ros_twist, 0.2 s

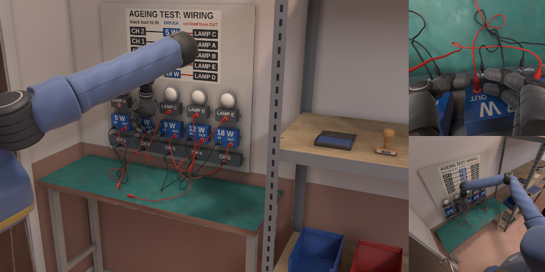R 883 -112 196, 9 12 -99, 11 99 13, 25, tips 0 -24 159, 15 22 160, -15 23 160. Base. Camera -706 -1167 817, 86 41 -32, 43 -90 0

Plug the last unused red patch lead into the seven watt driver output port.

twist: {linear: {x: -0.089, y: 0.001, z: 0.051}, angular: {x: 0.00, y: 0.00, z: 0.00}}
gripper: {position: 0.027}
thumb: {thumb_x: 0.000, thumb_y: 0.000, thumb_z: 0.000}
index: {index_x: 0.000, index_y: 0.000, index_z: 0.000}
middle: {middle_x: 0.000, middle_y: 0.000, middle_z: 0.000}
cmd_vel: {linear: {x: 0.000, y: 0.000}, angular: {z: 0.00}}
